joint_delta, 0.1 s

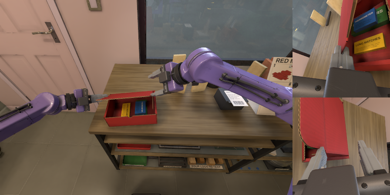R joints 97 49 102 115 -70 -68 -21, 513 -30 1013, 41 60 -69, 80 12 59, 64. L joints 84 81 88 114 -21 -33 -119, 536 196 920, 47 -83 -31, -60 -4 -80, 3. Torso joints 620. Base. Head 0 46. Camera 130 -1 1338, 70 0 -72, 0 -100 0

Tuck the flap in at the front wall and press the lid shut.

R625256420345576348737499 L511485488509458523533497 B500500500 E500500
